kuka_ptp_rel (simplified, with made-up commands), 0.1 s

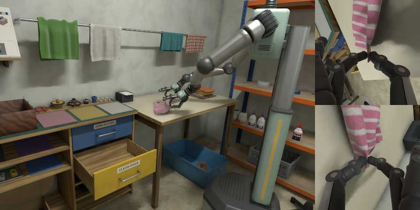R joints 28 12 -19 54 -27 -30 19, 728 -154 828, 60 30 -74, 68 31 67, 0, tips 0 -11 144, 23 88 141, 0 7 146, -23 84 142. L joints 48 18 -95 79 -16 -72 128, 594 74 832, 66 22 -72, -65 -31 -69, 0, tips 0 11 144, 23 -78 145, 0 -7 145, -23 -78 145. Torso joints 886. Base. Camera 84 1497 1286, 39 -88 -29, -91 -42 6

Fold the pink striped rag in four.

R: PTP_REL {A1 -0.70, A2 0.29, A3 0.07, A4 0.66, A5 0.01, A6 0.12, A7 0.05}
L: PTP_REL {A1 -0.18, A2 -0.33, A3 -0.73, A4 -0.20, A5 0.63, A6 -0.14, A7 0.18}
L: GRIP(0.0)
